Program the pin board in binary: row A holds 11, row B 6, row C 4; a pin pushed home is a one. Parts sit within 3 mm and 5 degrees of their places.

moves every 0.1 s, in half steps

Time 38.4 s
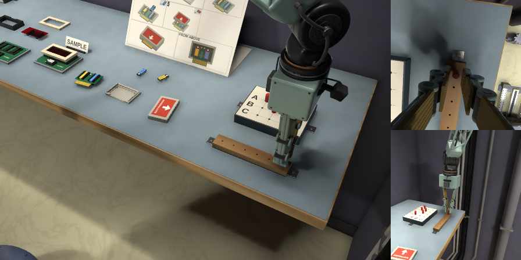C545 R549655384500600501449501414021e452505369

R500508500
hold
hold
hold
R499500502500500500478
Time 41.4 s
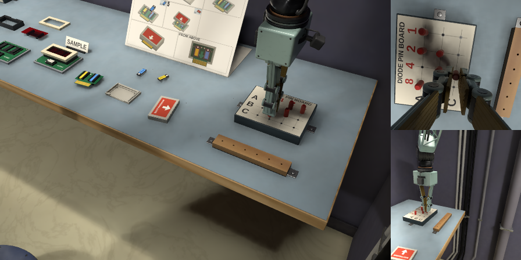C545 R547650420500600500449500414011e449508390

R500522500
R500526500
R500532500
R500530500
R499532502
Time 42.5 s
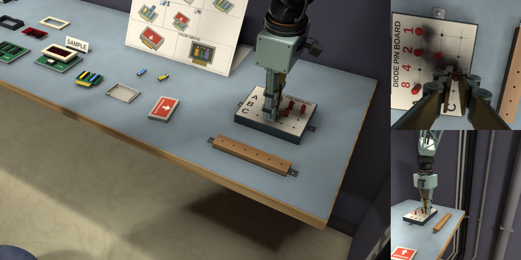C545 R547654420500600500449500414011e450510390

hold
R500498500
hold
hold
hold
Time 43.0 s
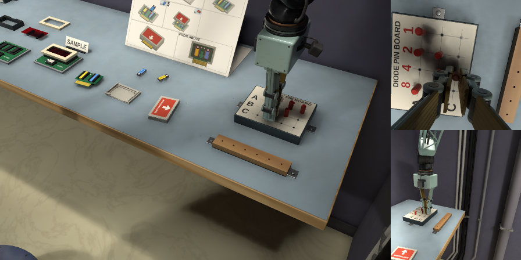C545 R547654420500600500449500414011e450510390

R500500500
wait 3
R500500500500500500510
R500500500500500500506
hold
hold
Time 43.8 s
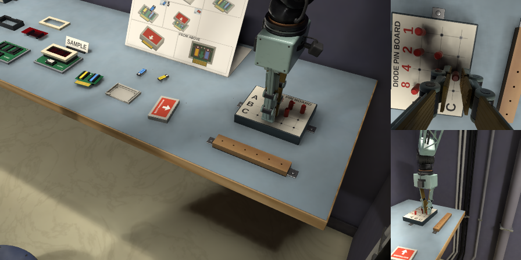C545 R547654420500600500449500414018e450510390

hold
R500490500
R499474502
R499452502
R500434500
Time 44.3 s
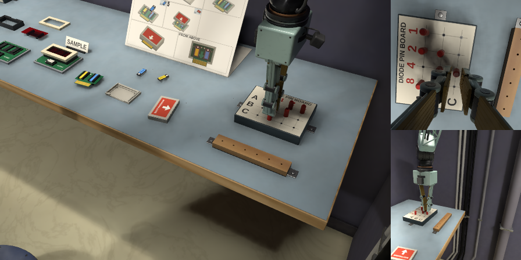C545 R547647421500600500449500414017e448507390

R498422499
R498420499500500500540
R500428500499500502540
R500440500499500502540
R502460501499500502536
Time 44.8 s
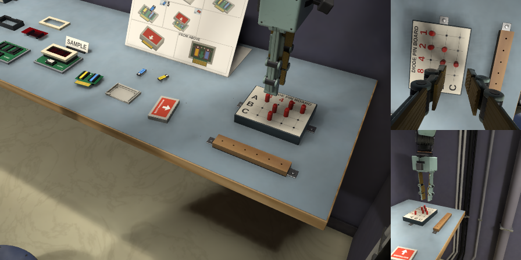C545 R547628420500600500449500414045e443497389

R500474500
R500488500
hold
hold
hold
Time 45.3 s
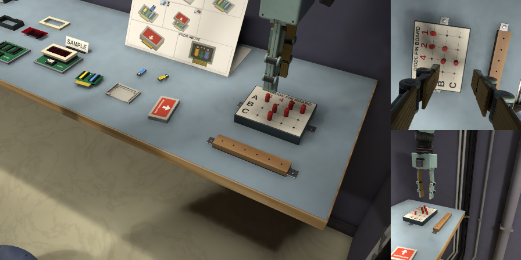C545 R547626420500600500449500414060e443496388

hold
hold
hold
hold
hold
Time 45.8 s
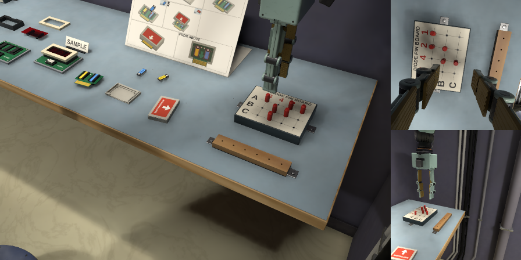C545 R547626420500600500449500414060e443496388

hold
hold
hold
hold
hold
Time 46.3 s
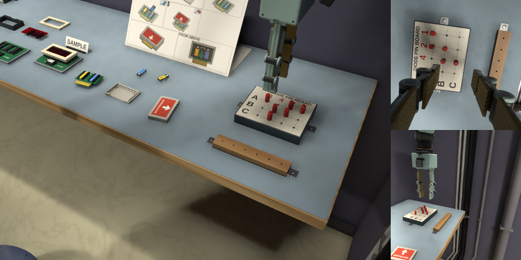C545 R547626420500600500449500414060e443496388

done
